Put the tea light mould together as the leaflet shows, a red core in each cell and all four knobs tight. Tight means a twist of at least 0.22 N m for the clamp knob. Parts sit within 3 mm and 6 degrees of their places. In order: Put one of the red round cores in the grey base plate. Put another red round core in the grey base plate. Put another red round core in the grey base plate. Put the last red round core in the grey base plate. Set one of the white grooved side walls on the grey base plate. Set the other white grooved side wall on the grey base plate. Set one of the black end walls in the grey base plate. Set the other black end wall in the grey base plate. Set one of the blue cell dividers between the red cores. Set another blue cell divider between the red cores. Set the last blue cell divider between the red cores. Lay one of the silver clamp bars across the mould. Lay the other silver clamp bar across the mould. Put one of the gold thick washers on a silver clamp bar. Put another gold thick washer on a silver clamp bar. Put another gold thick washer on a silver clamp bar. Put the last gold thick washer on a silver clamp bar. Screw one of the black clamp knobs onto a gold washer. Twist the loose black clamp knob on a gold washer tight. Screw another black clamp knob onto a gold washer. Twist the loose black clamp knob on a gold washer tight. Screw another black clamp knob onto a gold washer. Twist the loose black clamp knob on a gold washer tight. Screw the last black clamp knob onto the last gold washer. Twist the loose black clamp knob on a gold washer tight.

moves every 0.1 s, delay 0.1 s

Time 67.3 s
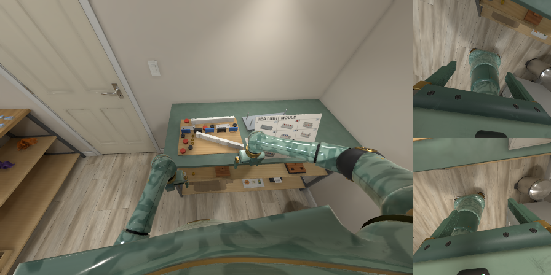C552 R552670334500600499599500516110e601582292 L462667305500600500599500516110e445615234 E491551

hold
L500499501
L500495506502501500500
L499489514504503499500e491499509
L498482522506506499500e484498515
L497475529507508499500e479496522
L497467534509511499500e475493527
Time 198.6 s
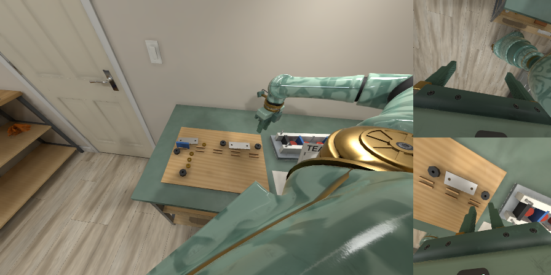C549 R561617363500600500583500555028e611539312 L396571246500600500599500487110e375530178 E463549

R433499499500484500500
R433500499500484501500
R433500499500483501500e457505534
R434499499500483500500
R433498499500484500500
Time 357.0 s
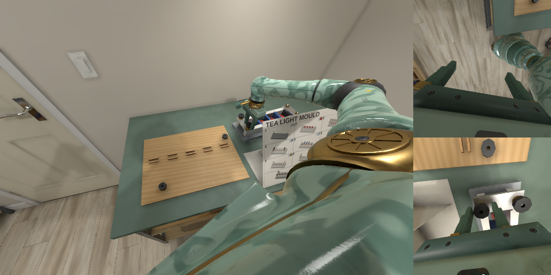C549 R555629381501600499451501587041e596550327 L396571246500600500599500487110e375531178 E463549

R500499500501447500500
R500499500501447500500
R500500500500446500500
R500500500500446500500
R500500500500447500500
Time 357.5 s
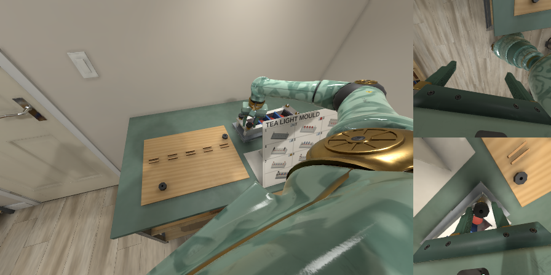C549 R555629381501600499400501508041e597551326 L396571246500600500599500487110e375531178 E463549

R501500499500447500500
R501501499500450500500
R500500500500469500500
R500500500500489500500
hold
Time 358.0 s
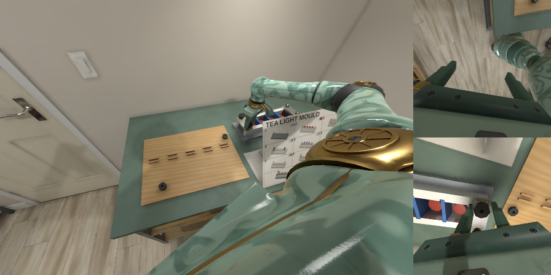C549 R555629381501600499429500430041e597552326 L396571246500600500599500487110e375531178 E463549

hold
R500499499500500500460
R500499500500500500460
R500499500500500500469
hold
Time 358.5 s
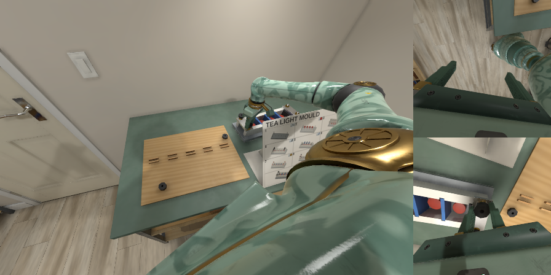C549 R555629381501600499430500429030e597552326 L396571246500600500599500487110e375531178 E463549

R500499500500504500500
R500499500500522500500
R500499500500541500500
R500499500500551500500
R499499499500553500500e499496502
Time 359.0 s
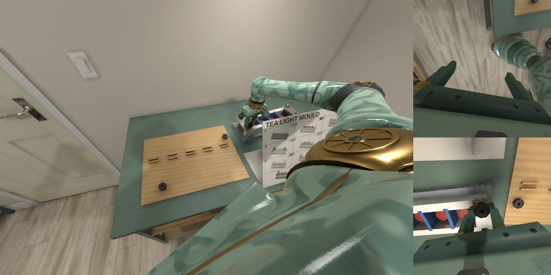C549 R555629381501600499407501462030e597552326 L396571246500600500599500487110e375531178 E463549

R499499499500553500500
R499499499500553500500
R499499499500554500500
R498499499500554500500
R498499499500553500500
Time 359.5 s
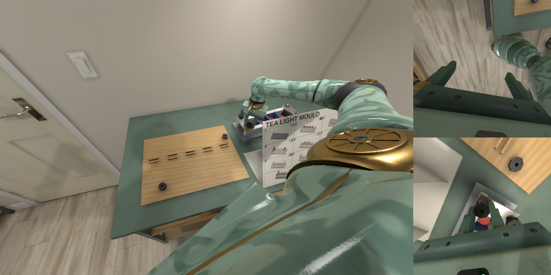C549 R556629381501600499417501556030e597550326 L396570246500600500599500487110e375531178 E463549

R498499500500553500500
R498499500500553500500
R498499500500553500500
R497499500500553500500
R497499501500554500500
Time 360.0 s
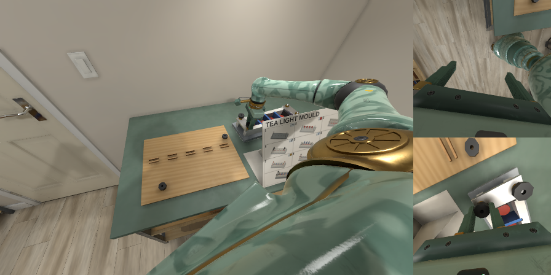C549 R556629381501600499500501600030e597550326 L396570246500600500599500487110e375531178 E463549

R497499501500554500500
R497499501500553500500
R498499501500553500500
R498499502500553500500
R498499502500553500500
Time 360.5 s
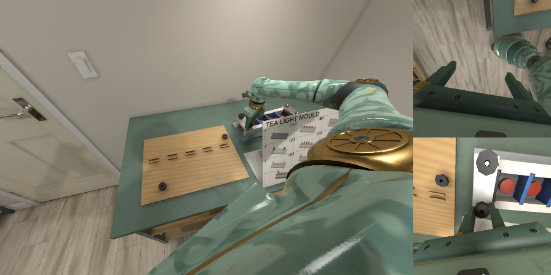C549 R556629380501600499583500555030e597550326 L396570246500600500599500487110e375531178 E463549

R498499502500554500500
R498499502500554500500
R498499502500553500500e498497502
R499499502500553500500
R499499502500554500500
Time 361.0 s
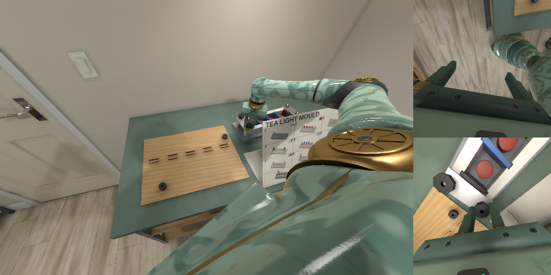C549 R555629381501600499592499461030e596550327 L396571246500600500599500487110e375531179 E463549

R499499502500553500500
R500499502500553500500
R500499502500554500500
R500499502500550500500
R500499501500531500500
